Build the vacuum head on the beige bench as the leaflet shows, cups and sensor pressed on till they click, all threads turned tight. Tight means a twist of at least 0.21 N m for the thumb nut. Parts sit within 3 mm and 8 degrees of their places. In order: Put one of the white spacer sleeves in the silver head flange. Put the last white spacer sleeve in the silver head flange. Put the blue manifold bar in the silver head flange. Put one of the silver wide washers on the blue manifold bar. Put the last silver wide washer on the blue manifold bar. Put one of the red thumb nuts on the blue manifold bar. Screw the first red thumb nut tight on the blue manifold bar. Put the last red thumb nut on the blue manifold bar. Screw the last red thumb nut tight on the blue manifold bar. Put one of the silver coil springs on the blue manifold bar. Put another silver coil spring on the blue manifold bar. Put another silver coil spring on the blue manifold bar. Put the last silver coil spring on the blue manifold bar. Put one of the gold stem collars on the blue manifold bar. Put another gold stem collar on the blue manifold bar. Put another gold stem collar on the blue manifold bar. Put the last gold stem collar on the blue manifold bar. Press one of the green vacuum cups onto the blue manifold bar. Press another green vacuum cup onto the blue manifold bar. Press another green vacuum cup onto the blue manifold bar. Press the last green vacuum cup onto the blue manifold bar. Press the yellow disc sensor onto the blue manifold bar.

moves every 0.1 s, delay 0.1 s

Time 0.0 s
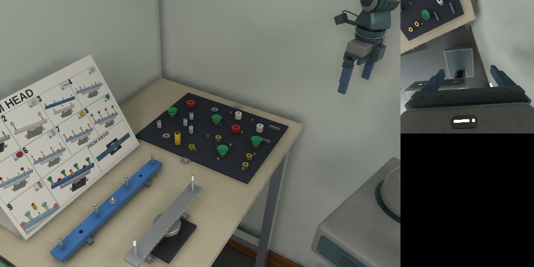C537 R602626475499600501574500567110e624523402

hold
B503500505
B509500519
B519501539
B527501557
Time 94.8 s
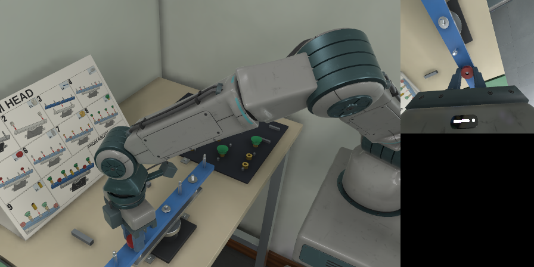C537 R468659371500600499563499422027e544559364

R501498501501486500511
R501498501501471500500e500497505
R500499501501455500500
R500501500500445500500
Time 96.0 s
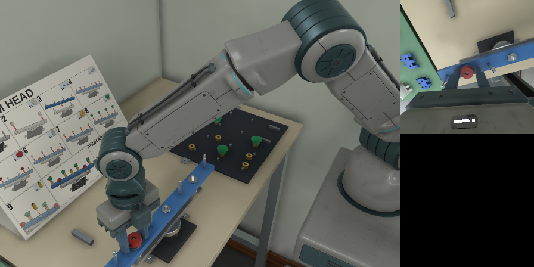C537 R468659371500600500562500579038e541553380

R500500501500440499500
R500500500500440499500
R501500500499440500500
R500500500499440500500
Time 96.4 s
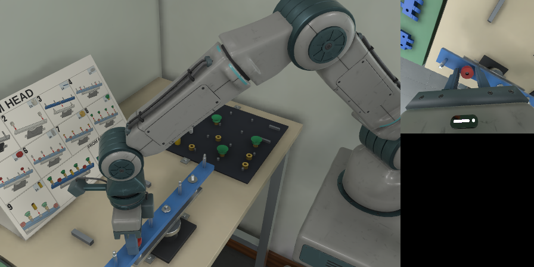C537 R468659371500600500483500599038e539552387

R500500501499440499500
R500499500500440499500
R500500500500440500500e496501515
R500500500499440500500
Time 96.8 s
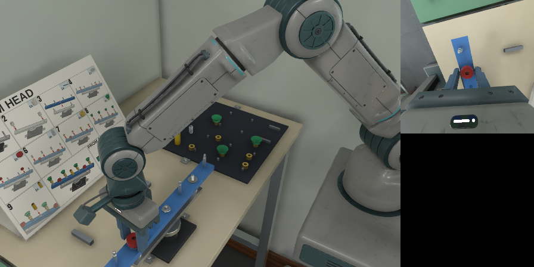C537 R468659371500600500416500554038e536552395

R500500500499440500500
R500500500500440500500
R501500500500440500500
R501500500500440499500
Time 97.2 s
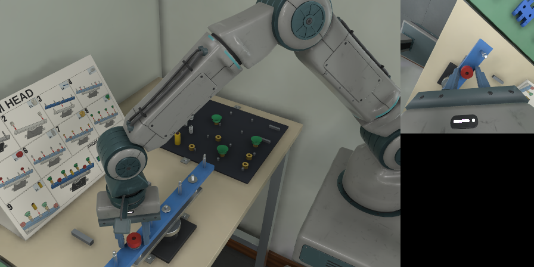C537 R468659371500600500403500474038e535552401

R500500501499440499500
R499500500499441500500e494505516
R500500500499449500500
R500500499500462500462
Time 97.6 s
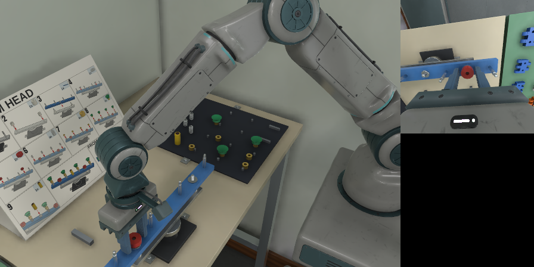C537 R468659371500600500454500411038e532554409

R500500500500491500500
R500500500500519500500
R500500500500542500500
R500500500500554500500
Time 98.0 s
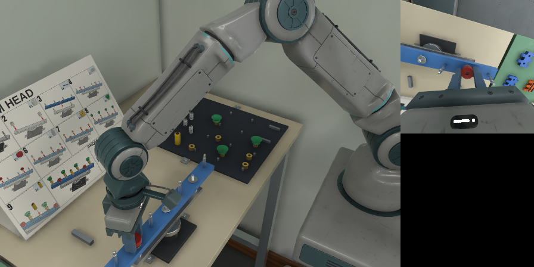C537 R468659371500600500472500404027e531555410

R500500500501560500500
R500500500501561500500
R500500500501560501500
R500500500501560500500
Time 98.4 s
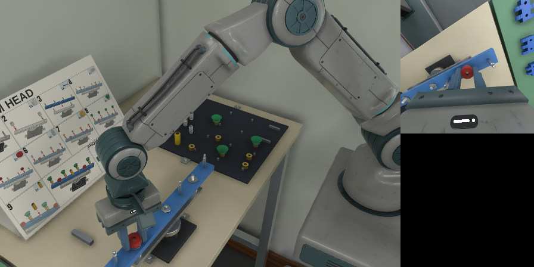C537 R468659371500600499413500451027e533553404

R500500500501560500500
R500500500501560500500e507498477
R500499500501560500500
R500499500501560500500
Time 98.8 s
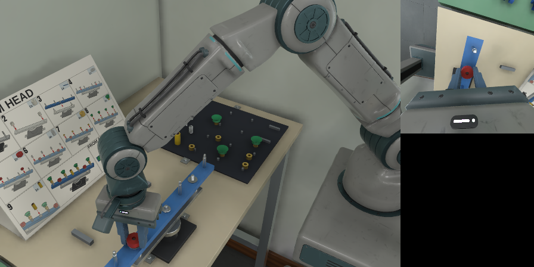C537 R468659371500600499405500532027e536552397

R500499500501560500500
R500499500501560500500
R500499500501560500500
R500499500501561500500
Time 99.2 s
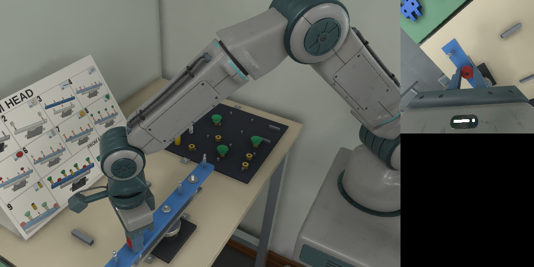C537 R468659371500600499459501591027e538552389

R500499500501561500500
R500499500502560500500
R500499500502560500500
R500499501501560500500
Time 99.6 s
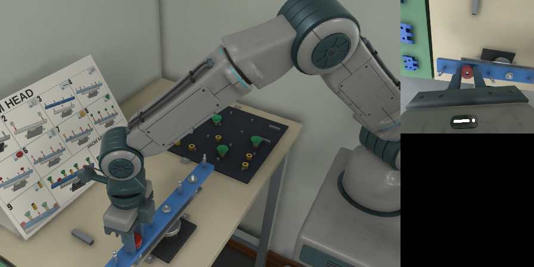C537 R468659371500600499541501591027e540552382

R500499501501560500500e505506477
R500499501501560500500
R500499500501560500500
R501499500502560500500
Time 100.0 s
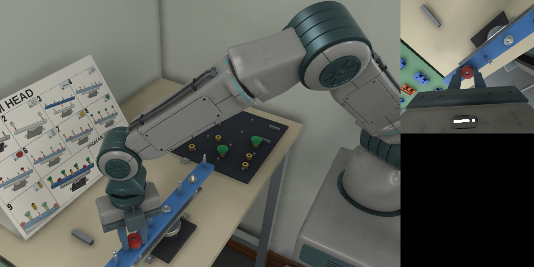C537 R468659371500600499595500531027e542554374

R501499500502560500500
R501499500501559500500
R501498500501551500500
R501498500501540500500
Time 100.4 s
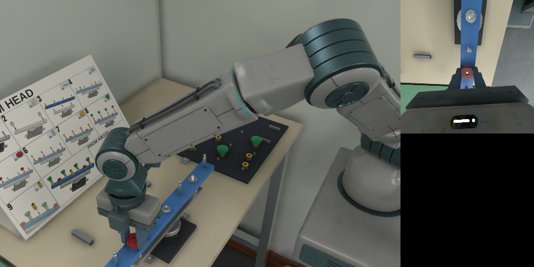C537 R468659371500600499587499451027e544558367

R501498500501523500500
R501498500501509500500
hold
hold
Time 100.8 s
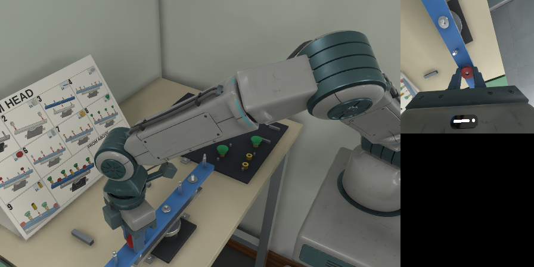C537 R468659371500600499563499423027e544559364

R501498501500486500511
R501498501500471500500
R501499501500455500500
R500501500500446500500
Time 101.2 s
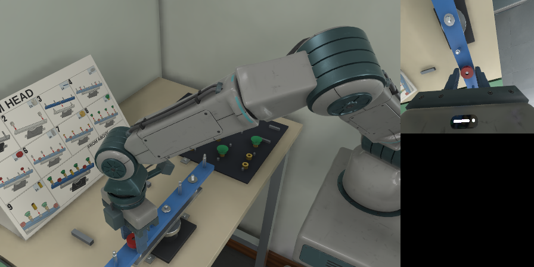C537 R468659371500600499576499435038e544558366

R500501500500441499500e496494515
R500499501500440500500
R500500500500440499500
R500500501500440499500
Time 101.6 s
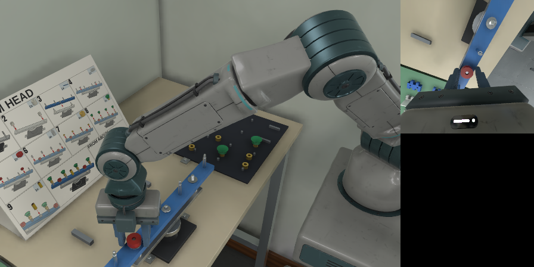C537 R468659371500600500600500507038e543555372

R499500500499440499500
R501500500499440500500
R501500500499440500500
R500500500500440500500
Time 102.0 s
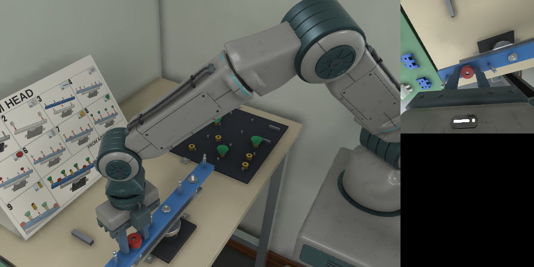C537 R468659371500600500562500579038e540553380

R499500501500440499500e495499515
R500500500500440499500
R501500500500440499500
R501500500499440500500
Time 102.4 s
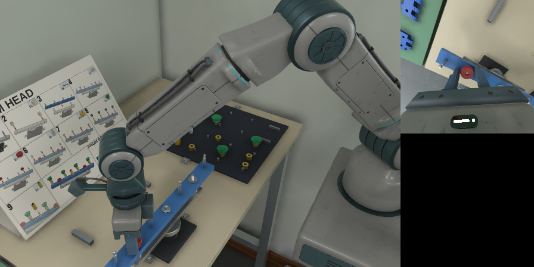C537 R468659371500600500483500599038e539552386

R500500501499440499500
R500500501499440499500
R500500500500439500500
R500500500500440500500
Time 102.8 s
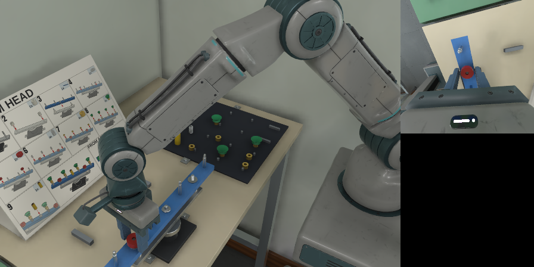C537 R468659371500600500416500554038e536552394

R500499500500440500500
R500500500499440499500e495503516
R500500500499440499500
R500500500499440500500
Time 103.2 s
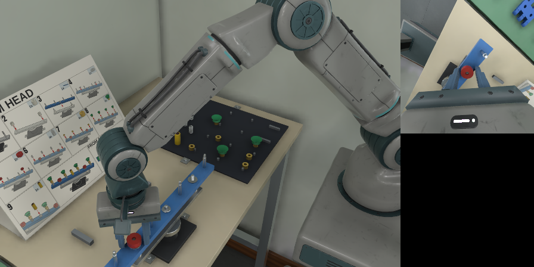C537 R468659371500600500404500474038e534552401

R500500500499440500500
R501500500500441500500
R500500500500449500500
R500500500500460500500
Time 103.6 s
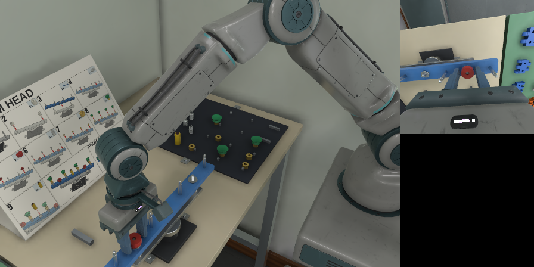C537 R468659371500600500454500411038e532554409

R500500500499477500500
hold
R500500500500499500500
hold
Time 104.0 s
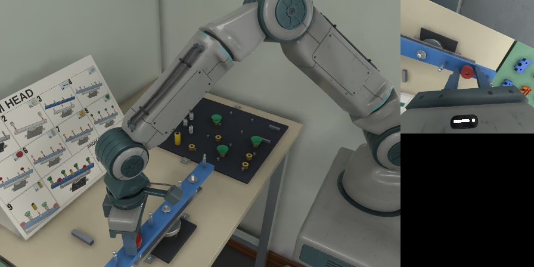C537 R468659371500600499490499400038e531556412

hold
R501500500500515500462
R501500500500531500500
R501500500500546500500
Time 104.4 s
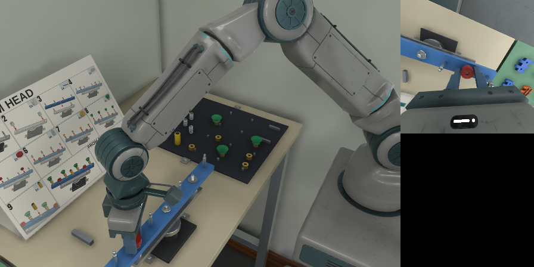C537 R468659371500600500484500401027e531555412

R501500500500556500500
R501500500501561500500
R501500500501563500500
R500500500501563500500e507495477
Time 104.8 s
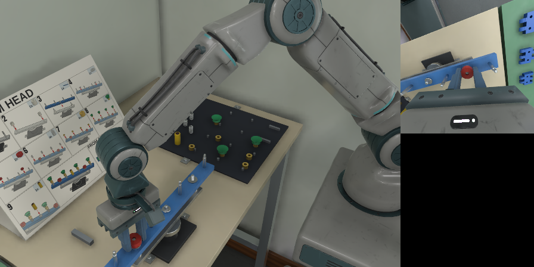C537 R468659371500600499423500436027e533553406

R500500500501563500500
R500500500501562500500
R500500500501562500500
R500500500501562500500
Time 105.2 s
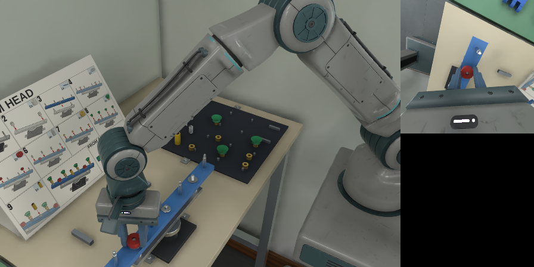C537 R468659371500600499402500518027e535552398

R500500500501563500500
R500500500502563500500
R500500500502562500500
R500499500501562500500
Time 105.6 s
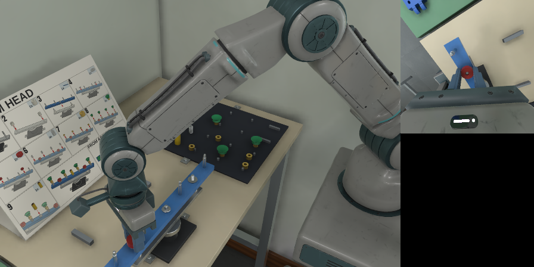C537 R468659371500600499450501586027e538552390

R500499500501562500500e506503477
R500499500502563500500
R500499500502563500500
R500499500502563500500
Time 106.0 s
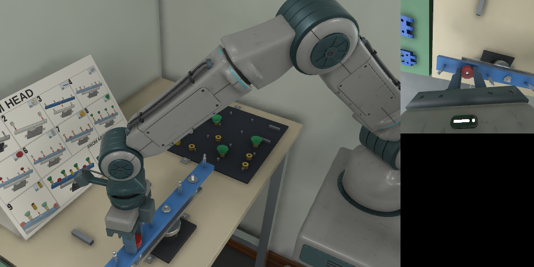C537 R468659371500600499533501594027e540553382

R500499501501561500500
R500499501501557500500
R500499501501552500500
R500499501501541500500
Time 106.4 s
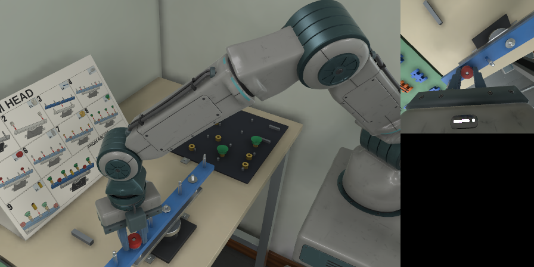C537 R468659371500600499592500539027e542554375

R500499500501531500500
R501499500501526500500
R501499500501524500500
R500500500500500500500
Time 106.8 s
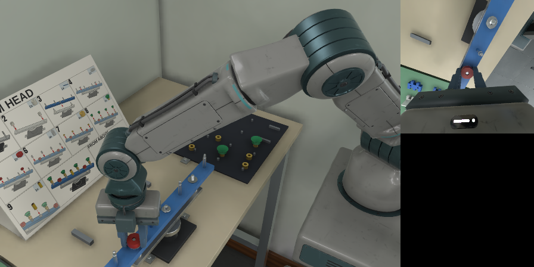C537 R468660371500600499600500492027e543556371

hold
hold
hold
hold
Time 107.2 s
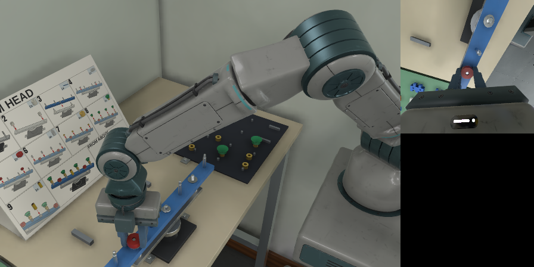C537 R468660371500600499600500491027e542556371

R500500500500500500500
R500500500500505500500
R500500500500510500500
R500500500500510500500
hold
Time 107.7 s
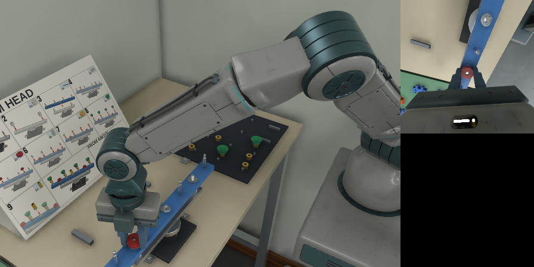C537 R468660371500600499599500484027e543556371

hold
R500500500500502500511
hold
hold
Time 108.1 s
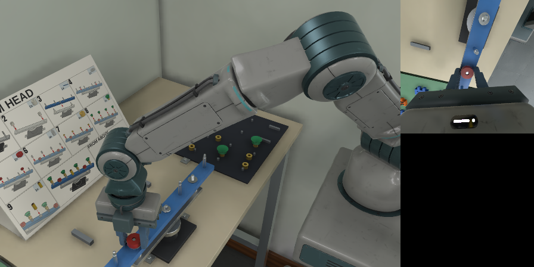C537 R468660371500600499598500482038e543556370

hold
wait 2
R501490502
R501478504500499500500
R502465514500496500500
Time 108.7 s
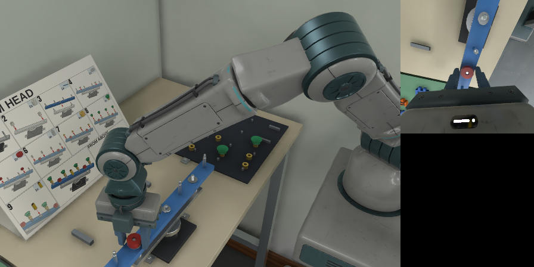C537 R468659371500600499598500481038e543556370

R504459525500493500500
R506465540500489500500
R508475550500485500504
R509488556500482500500
